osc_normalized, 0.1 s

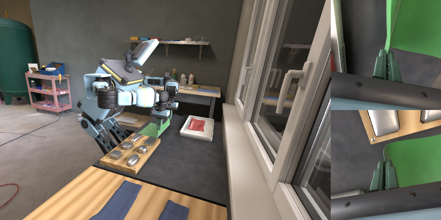R 509 -257 82, -1 0 -100, -100 6 1, 3. L 518 -37 81, 2 1 -100, -100 7 -2, 2. Base. Camera 785 -1138 488, -25 92 -30, 96 29 7

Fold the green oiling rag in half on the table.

[-0.130, 0.007, 0.005, 0.000, 0.000, 0.000, 0.91, -0.132, 0.012, 0.005, 0.000, 0.000, 0.000, 1.00, 0.000, 0.000, 0.000]
